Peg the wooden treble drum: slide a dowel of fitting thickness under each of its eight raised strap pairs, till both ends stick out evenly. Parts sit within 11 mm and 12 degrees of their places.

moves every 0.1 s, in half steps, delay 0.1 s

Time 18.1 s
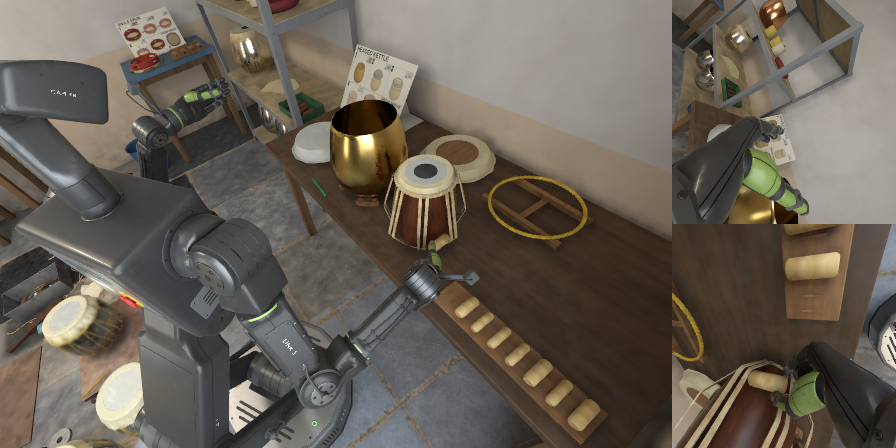C548 R535684381522512597513598485011t516529624i515565625m506545562r490542556l478541551e457665296 L400584464596488527525483405096t515512623i521394624m504394625r487393622l472396602e322652418

R523500520500512500500
R524500518500510500500
R525500516
R520500513
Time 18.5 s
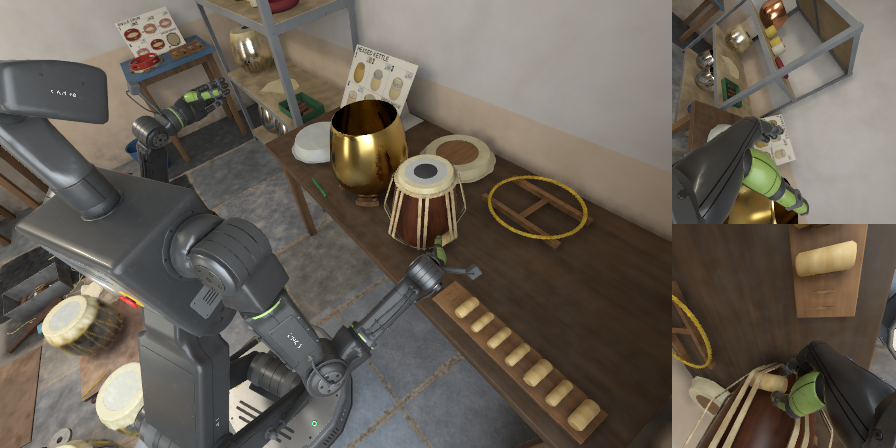C548 R540684385528512595512598484011t515529624i515565625m506545562r490542556l478541551e460666302 L400584464596488527525483405096t515512623i521394624m504394625r487393622l472396602e322652418

R514500508498502499500
hold
hold
hold
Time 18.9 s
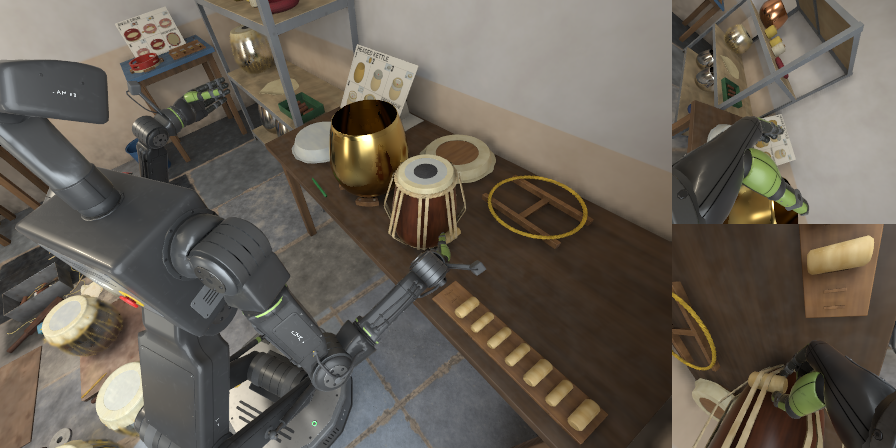C548 R542684386529512595512598484011t515529624i515565625m506545562r490542556l478541551e462666303 L400584464596488527525483405096t515512623i521394624m504394625r487393622l472396602e322652418

hold
hold
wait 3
R500498497
hold
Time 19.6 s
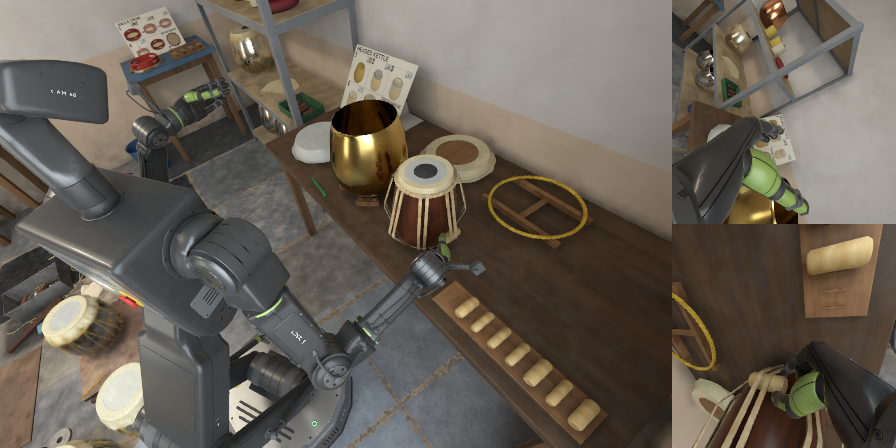C548 R542684386529512595512598484011t515529624i515565625m506545562r490542556l478541551e462666303 L400584464596488527525483405096t515512623i521394624m504394625r487393622l472396602e322652418

hold
Rt501511497i502489497
Rt501500500i500499500
Rt500498500i500502500
Rt500496500i500504500
R498498499t500494500i500507500m500500502r500499502l500499502
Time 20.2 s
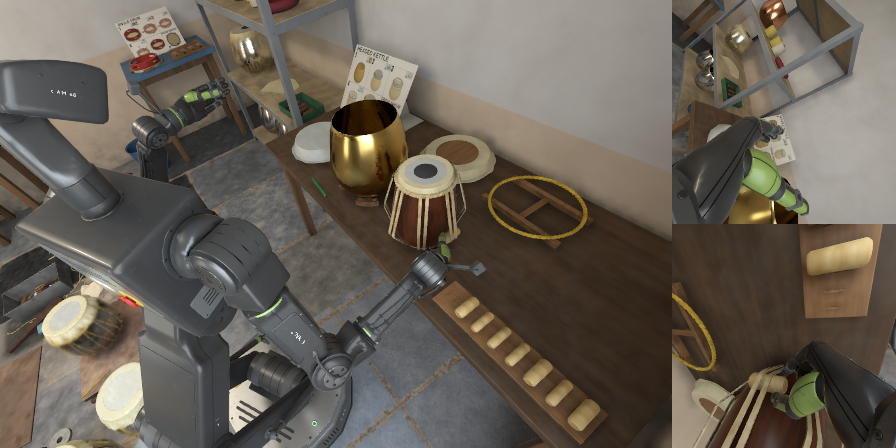C548 R542684386529512595512598484014t514527625i515567626m506545562r490542556l478541551e462666303 L400584464596488527525483405096t515512623i521394624m504394625r487393622l472396602e322652418

Rt500494500i500506500m500499507r500497503l501497503
Rt500497500i500503500m500498508r500498506l500498505
Rm500499507r500499504
R498498496t501500500m500500505r500500503l500500502
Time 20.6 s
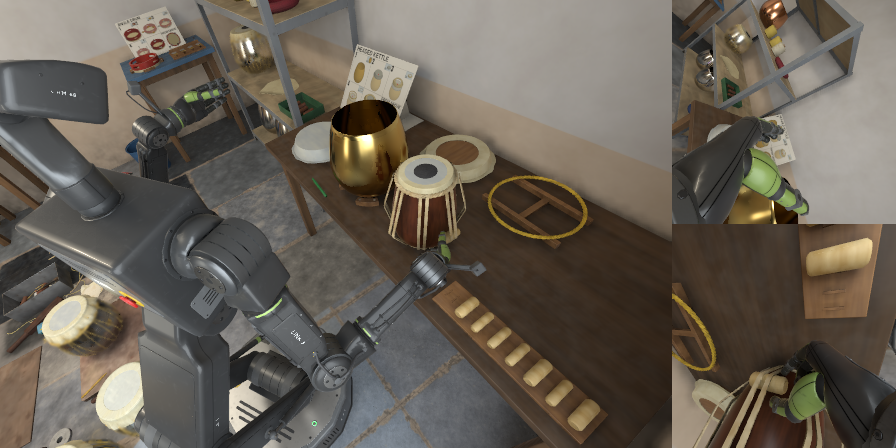C548 R542684386529512595512598484022t514521624i515573626m506543570r490540561l478539555e462666303 L400584464596488527525483405096t515512623i521394624m504394625r487393622l472396602e322652418

R496498489m500500502r500500502l501500502
R492496477500496497500m500500502r500500502
R491494466498492493500r500500502
R493492462496486485500r500500502l500500502
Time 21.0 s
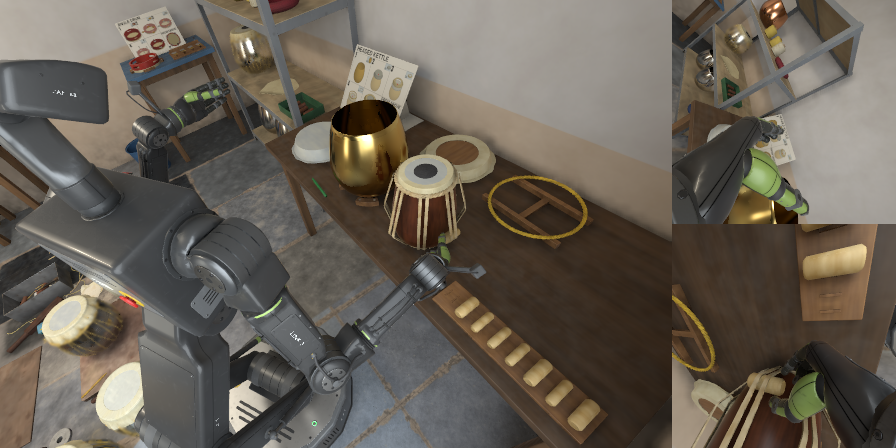C548 R541684382527512595514598483022t515521624i515573626m506543573r490540564l479539558e460665299 L400584464596488527525483405096t515512623i521394624m504394625r487393622l472396602e322652418

R498490469494480478500m500501501r500500502
R508486479490474470500
R517482490488470466500
R518482499488468463500
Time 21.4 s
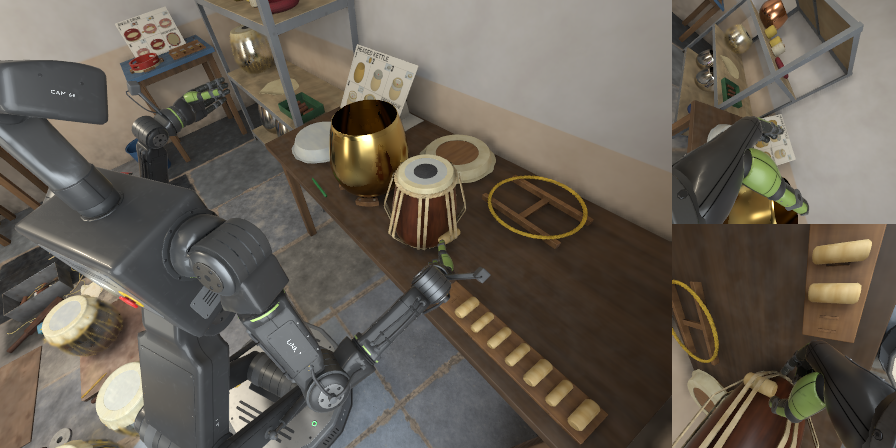C548 R541682377514515598534592481022t515521624i515573626m507544574r490540566l479539559e463662292 L400584463596488527525483405096t515512623i521394624m504394625r487393622l472396602e322652418

R519480504487466460500
R516482505487464460500
R514484505487464460500
R514486505486464459500
